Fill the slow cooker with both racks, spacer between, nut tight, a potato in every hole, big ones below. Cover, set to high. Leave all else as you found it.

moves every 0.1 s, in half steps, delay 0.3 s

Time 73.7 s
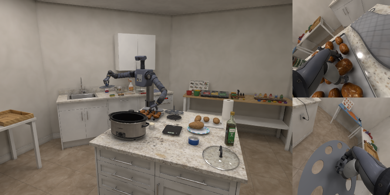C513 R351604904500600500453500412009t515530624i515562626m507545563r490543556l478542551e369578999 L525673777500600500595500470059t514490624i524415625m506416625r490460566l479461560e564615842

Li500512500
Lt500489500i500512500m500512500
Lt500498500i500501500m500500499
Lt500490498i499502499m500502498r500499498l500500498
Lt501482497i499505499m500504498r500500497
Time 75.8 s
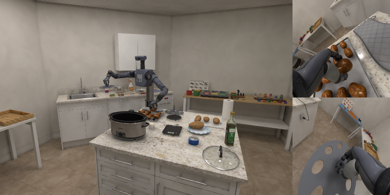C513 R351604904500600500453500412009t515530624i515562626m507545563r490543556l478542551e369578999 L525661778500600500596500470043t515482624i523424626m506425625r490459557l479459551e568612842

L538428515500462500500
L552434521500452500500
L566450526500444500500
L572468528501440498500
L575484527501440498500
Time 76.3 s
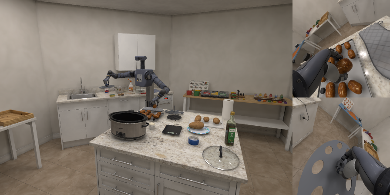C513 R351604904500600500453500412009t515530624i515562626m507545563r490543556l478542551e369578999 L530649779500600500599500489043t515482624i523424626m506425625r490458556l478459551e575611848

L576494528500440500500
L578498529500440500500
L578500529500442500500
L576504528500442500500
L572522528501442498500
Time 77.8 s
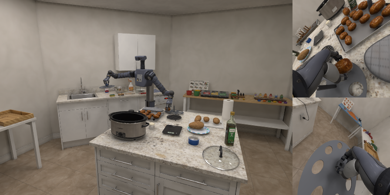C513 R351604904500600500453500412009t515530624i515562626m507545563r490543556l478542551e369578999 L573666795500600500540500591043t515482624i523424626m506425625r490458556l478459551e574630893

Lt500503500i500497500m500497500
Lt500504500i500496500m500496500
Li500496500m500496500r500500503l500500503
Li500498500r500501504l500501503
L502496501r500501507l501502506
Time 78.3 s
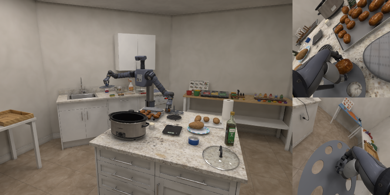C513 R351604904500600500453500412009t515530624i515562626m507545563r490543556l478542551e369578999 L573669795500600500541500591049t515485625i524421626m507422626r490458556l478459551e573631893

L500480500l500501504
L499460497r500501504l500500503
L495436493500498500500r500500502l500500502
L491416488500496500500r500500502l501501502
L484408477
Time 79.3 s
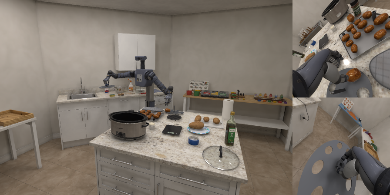C513 R351604904500600500453500412009t515530624i515562626m507545563r490543556l478542551e369578999 L569646790500600499538500593055t515488625i524418626m507418626r490460565l479461559e579625885

L437500417500494500500
L439500418500494500500t500501500i500499500m500499500
L438500420499494502500
L438502420497494501500t500501500m500499500
L439510418498494499500
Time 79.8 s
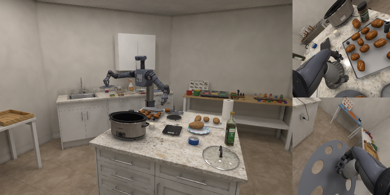C513 R351604904500600500453500412009t515530624i515562626m507545563r490543556l478542551e369578999 L553642769501600501533499595057t515489625i524417626m507417626r490459566l479461560e576621864

L441520422498494499500
L451542437497494501500
L464562454
L478560474499498502500
L488546489499498502500
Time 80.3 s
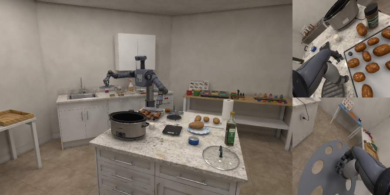C513 R351604904500600500453500412009t515530624i515562626m507545563r490543556l478542551e369578999 L537644747501600501527499596058t515490625i524417626m507416626r490459566l479461560e566614843

L495526497
hold
hold
hold
hold
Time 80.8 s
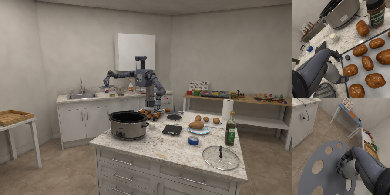C513 R351604904500600500453500412009t515530624i515562626m507545563r490543556l478542551e369578999 L531656739500600501524499597058t515490625i524417626m507416626r490459566l479461560e559616839

hold
L502502501
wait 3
L502518501500506500500
L503538502500512500500
L503554502500514500500
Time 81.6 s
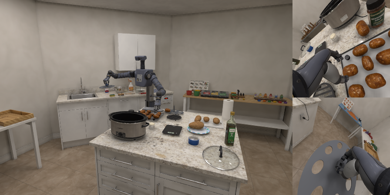C513 R351604904500600500453500412009t515530624i515562626m507545563r490543556l478542551e369578999 L531656740500600500524500597058t515490625i524417626m507416626r490459566l479461560e559616839

L503560499500514500500
L502554501
L500540500
L500520500
hold
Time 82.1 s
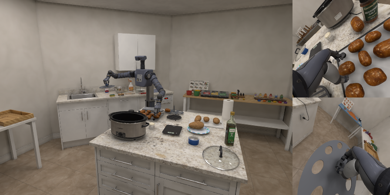C513 R351604904500600500453500412009t515530624i515562626m507545563r490543556l478542551e369578999 L532667740500600500534499594058t515490625i524417626m507416626r490459566l479461560e557618839

hold
Lt500496500i500503500m500504500
Lt500488500i500511500m500512500
Li500511500m500512500
Lt500489500i500513500m500513500
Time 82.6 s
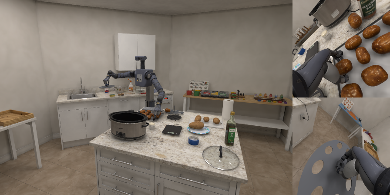C513 R351604904500600500453500412009t515530624i515562626m507545563r490543556l478542551e369578999 L532672740500600500535500594058t515490625i524417626m507416626r490459566l479461560e556619840

Lt500498499i500502499m500502499
Lt500490498i499503499m499504498r500500499l500500498
Lt501482496i499505498m499506497r500500497
Lt501481496i499507498m499508497l501500497
L500496500t501481497i499510498m500510497r500500497l501499497
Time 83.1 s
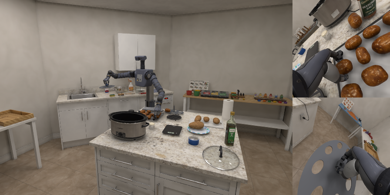C513 R351604904500600500453500412009t515530624i515562626m507545563r490543556l478542551e369578999 L532672740500600500535500594045t515486625i524426626m507425626r490459566l479461560e556619840

L499486502t501482497m500511497r500500497
L502472501l500500498
L502460501r500500497l500500498
L500454500
L500460500r499500497l500499498
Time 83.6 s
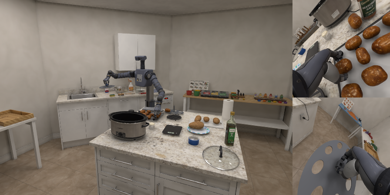C513 R351604904500600500453500412009t515530624i515562626m507545563r490543556l478542551e369578999 L531671740500600500535499594043t515483624i524426625m506425625r491459561l479460555e556619840

L502470501
L502484501
Lt500482497r500499498l500499498
hold
hold
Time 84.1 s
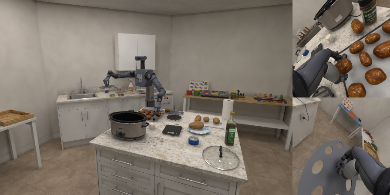C513 R351604904500600500453500412009t515530624i515562626m507545563r490543556l478542551e369578999 L532661740501600500535500594043t515483624i524426625m506425625r490460558l478460553e559617839

L504480505497500501500r500498499
L510458510
L520438521496502502500
L531426534494502503500
L548432549494500503500e542506547
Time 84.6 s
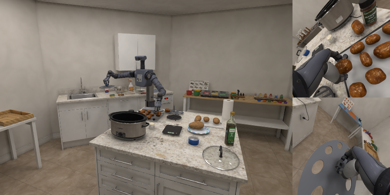C513 R351604904500600500453500412009t515530624i515562626m507545563r490543556l478542551e369578999 L532658740500600499535501594043t515483624i524426625m506425625r490458556l478459551e560616840

L561450563494500503500
L568472570495500501500
L574488573495500501500
L574498575496500502500
L576502576496502502500
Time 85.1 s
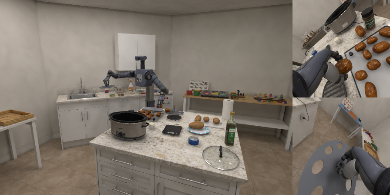C513 R351604904500600500453500412009t515530624i515562626m507545563r490543556l478542551e369578999 L544643752498600493535508593043t515483624i524426625m506425625r490457556l478459551e570617850

L576502576495502501500
L576502576494500503500
L574502575495500504500
L574502575496500502500
L574500575495500501500
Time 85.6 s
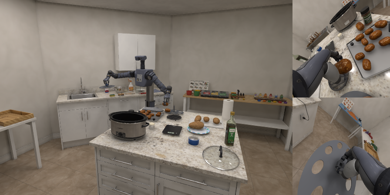C513 R351604904500600500453500412009t515530624i515562626m507545563r490543556l478542551e369578999 L564642772496599487535514592043t515483624i524426625m506425625r490457556l478459551e577623872

L573500574495500501500
L573502574495502501500
L574506573495502504500
L569522568495500504500
L560542560495500501500
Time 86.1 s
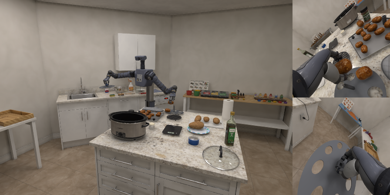C513 R351604904500600500453500412009t515530624i515562626m507545563r490543556l478542551e369578999 L584642792493598481535520591043t515483624i524426625m506425625r490457556l478459551e579625893

L542570543495500501500
L524588523
L510586510499500502500
L505570503
L502552501
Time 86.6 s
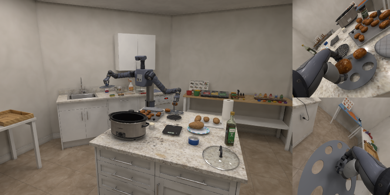C513 R351604904500600500453500412009t515530624i515562626m507545563r490543556l478542551e369578999 L599654808490597476535526590043t515483624i524426625m506425625r490457556l478459551e576627905

L500538500t501486498i499506499m500507498
L499520502t500495500i500502500m500502500
Lt500501500i500499500m500499500
Lt500502500i500498500m500498500
Lt500503500i500497500m500497500
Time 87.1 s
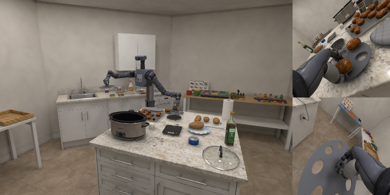C513 R351604904500600500453500412009t515530624i515562626m507545563r490543556l478542551e369578999 L600670808490596476535526590043t515483624i524426625m506425625r490457556l478459551e571631904

Lt500504500i500496500m500496500
L502500501t500504500i500494500m500495500r500502504l500500503
Lt501504500r500501504l500501503
Li500497500r500502507l501502506
Ll500501504
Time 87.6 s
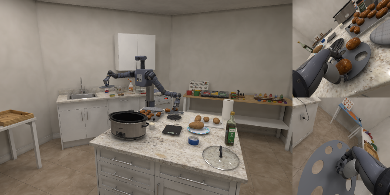C513 R351604904500600500453500412009t515530624i515562626m507545563r490543556l478542551e369578999 L600670808490597476535526590051t514487625i524422625m506421625r490457556l478459551e571631905

L500498500r500500504l500500503
L500482500r500500502l500500502
L498460499t500499500r500500502
L493432496501500498500r500500502e514490504
L485412494t500498500r500500502l501500501
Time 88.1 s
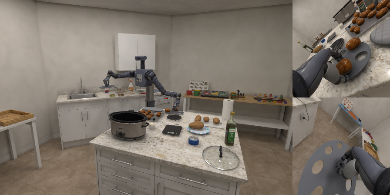C513 R351604904500600500453500412009t515530624i515562626m507545563r490543556l478542551e369578999 L600669808490597476535526590057t515490625i524418625m506418625r490459563l478460557e571631905

L470408485504502498500
L457416478506502497500
L437442466507500500500
L419468456505500499500
L410486452505502499500
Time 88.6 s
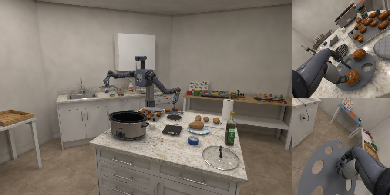C513 R351604904500600500453500412009t515530624i515562626m507545563r490543556l478542551e369578999 L595649806492597478536524590056t515489625i524418625m506418625r490459566l479460559e576627906

L407496453505502499500i500499500
L407500453e487514455
L410500452504500498500t500501500m500499500e483514449
L408498451505500499500
L407498453505500499500
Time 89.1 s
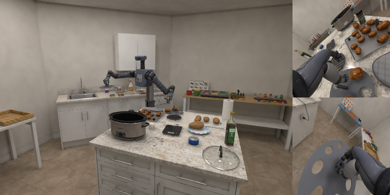C513 R351604904500600500453500412009t515530624i515562626m507545563r490543556l478542551e369578999 L572642794494598484537518591056t515489625i524418625m506418625r490459566l479460559e577627898

L407500453
L407498453504502498500
L407498453505502499500
L410498452505500499500i500499500
L410498452
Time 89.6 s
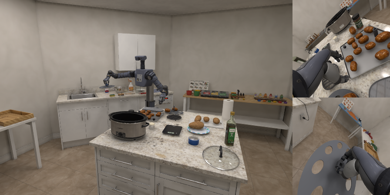C513 R351604904500600500453500412009t515530624i515562626m507545563r490543556l478542551e369578999 L547642781495599488537513592057t515489625i524417625m506417625r490459566l479460559e573629882

L407498453503500499500t500501500m500499500
L407500453505500499500
L407500453505502499500i500499500
L410506452504502498500
L415518455504500498500
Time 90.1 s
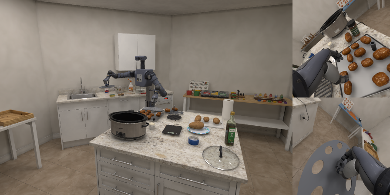C513 R351604904500600500453500412009t515530624i515562626m507545563r490543556l478542551e369578999 L521642768497600493537508592058t515490625i524417625m506416625r490459566l479460559e566628861

L429542463504500500500
L444560472504500500500
L467558485
L485542494500502500500
L496524500
